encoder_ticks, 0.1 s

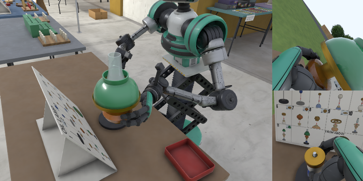R joints 66 3 -69 86 30 -60 81, 520 230 110, -8 58 -81, 99 12 -1, 35, tips 15 21 124, 24 70 125, 6 71 125, -10 40 61, -21 40 55. L joints 3 37 9 121 148 53 -23, 564 456 243, 100 0 5, 0 -100 4, 80, tips 13 3 125, 23 -91 126, 5 -93 125, -8 -30 77, -22 -42 51. Torso joints 201. Base. Camera 712 898 618, -34 -76 -55, -92 38 5
2801,2080,1268,3027,2393,1367,2970,35,15,21,124,24,70,125,6,71,125,-10,40,61,-21,40,55,2077,2472,2146,3422,3726,2648,1781,80,13,3,125,23,-91,126,5,-93,125,-8,-30,77,-22,-42,51,201,0,0,2048

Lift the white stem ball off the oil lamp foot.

2834,2080,1279,3048,2417,1332,2979,21,17,41,119,22,59,122,6,60,121,-10,40,60,-21,39,53,2076,2472,2147,3426,3726,2649,1780,65,19,-44,122,22,-69,125,6,-70,122,-9,-31,80,-22,-42,50,202,0,0,2048
